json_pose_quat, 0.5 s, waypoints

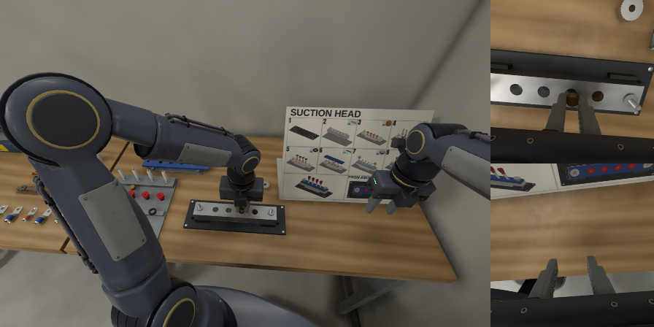R 439 -183 141, 0 0 -100, 29 -96 0, 40. L 364 158 58, 0 0 -100, 29 -96 0, 15. Base. Camera 46 28 632, 63 24 -74, 36 -93 0
{"right": {"position": [0.439, -0.183, 0.141], "rotation": [0.000, -0.989, -0.149, -0.002], "gripper": 0.040}, "left": {"position": [0.364, 0.158, 0.058], "rotation": [0.002, 0.989, 0.146, -0.002], "gripper": 0.015}, "base": [0.000, 0.000, 0.000]}

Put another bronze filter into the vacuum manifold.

{"left": {"position": [0.364, 0.160, 0.052], "rotation": [0.001, 0.989, 0.147, 0.000], "gripper": 0.000}}
